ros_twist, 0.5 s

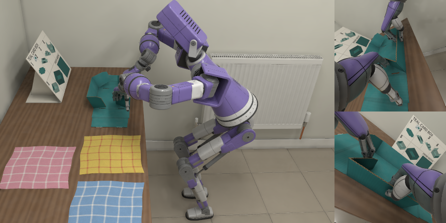R 462 -131 59, 1 0 -100, 100 -3 1, 0, tips 15 36 124, 21 47 124, 4 48 124, -12 48 122. L 495 36 56, 0 0 -100, -39 92 0, 96, tips 16 13 123, 21 -106 124, 4 -107 125, -12 -107 122. Base. Camera 471 1662 1051, -11 -84 -54, -99 9 6

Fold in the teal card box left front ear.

right_twist: {linear: {x: 0.000, y: 0.000, z: 0.000}, angular: {x: 0.00, y: 0.00, z: 0.00}}
right_gripper: {position: 0.000}
right_thumb: {thumb_x: 0.000, thumb_y: 0.000, thumb_z: 0.000}
right_index: {index_x: 0.000, index_y: 0.000, index_z: 0.000}
right_middle: {middle_x: -0.001, middle_y: 0.002, middle_z: 0.000}
right_ring: {ring_x: 0.000, ring_y: 0.000, ring_z: 0.000}
left_twist: {linear: {x: 0.007, y: 0.032, z: 0.015}, angular: {x: 0.00, y: -0.03, z: 0.00}}
left_gripper: {position: 0.096}
left_thumb: {thumb_x: 0.000, thumb_y: 0.000, thumb_z: 0.000}
left_index: {index_x: 0.000, index_y: 0.000, index_z: 0.000}
left_middle: {middle_x: 0.000, middle_y: 0.000, middle_z: 0.000}
left_ring: {ring_x: 0.000, ring_y: 0.000, ring_z: 0.000}
cmd_vel: {linear: {x: 0.000, y: 0.000}, angular: {z: 0.000}}
